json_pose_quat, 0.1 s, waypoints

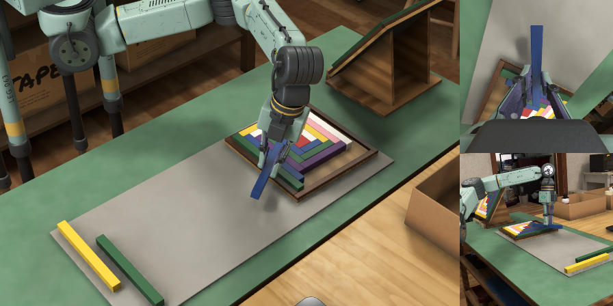R 724 134 879, -15 -9 -98, -86 -47 18, 17. Base. Camera 1419 -580 1769, -57 50 -66, 66 75 0
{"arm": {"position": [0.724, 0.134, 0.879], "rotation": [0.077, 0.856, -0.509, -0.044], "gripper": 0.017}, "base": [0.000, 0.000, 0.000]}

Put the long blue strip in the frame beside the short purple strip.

{"arm": {"position": [0.758, 0.233, 0.878], "rotation": [0.085, 0.745, -0.657, -0.076], "gripper": 0.011}}
